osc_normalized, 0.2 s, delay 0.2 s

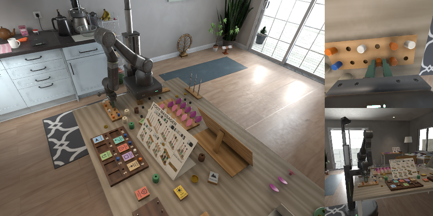R 86 -322 40, 0 0 -100, -100 -3 0, 19. Base. Camera 1301 -629 1042, -63 42 -65, 53 84 3

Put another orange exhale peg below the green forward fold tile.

[0.001, -0.003, 0.066, 0.000, 0.000, 0.000, 1.00, 0.000, 0.000, 0.000]
